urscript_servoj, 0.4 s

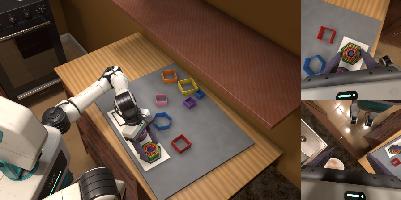R joints 159 9 -139 60 -21 108 -149, 418 -139 1173, 0 0 -100, 0 100 0, 128. L joints 93 63 -61 124 -87 100 44, 425 244 948, 36 -10 -93, -28 -96 0, 76. Torso joints 212. Base. Camera 553 -322 1911, -14 64 -75, 98 21 0
servoj([2.7762, 0.1524, -2.4219, 1.0390, -0.3688, 1.8926, -2.6048]) # right
rq_move(0) # right
servoj([1.6238, 1.0937, -1.0626, 2.1599, -1.5098, 1.7499, 0.7745]) # left
rq_move(103) # left
set_torso([0.212])
set_base([0.000, 0.000, 0.0000])

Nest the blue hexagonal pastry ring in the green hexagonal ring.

servoj([1.6444, 1.1536, -1.0054, 2.0694, -1.4437, 1.7873, 0.5741]) # left
rq_move(88) # left
